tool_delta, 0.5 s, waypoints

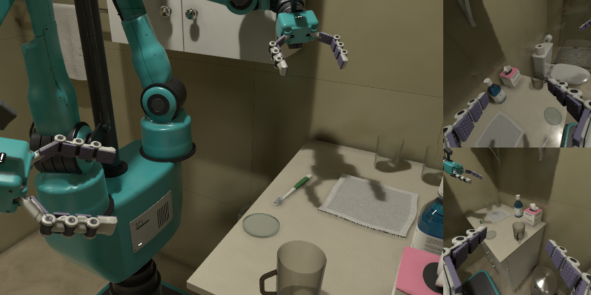R -144 287 445, 90 33 29, 21 24 -95, 116. L 191 225 799, 17 46 -87, -99 6 -16, 116. Camera 591, 0 45 89, 100 1 0

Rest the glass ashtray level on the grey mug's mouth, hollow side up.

R454511516500500500500 L456503523
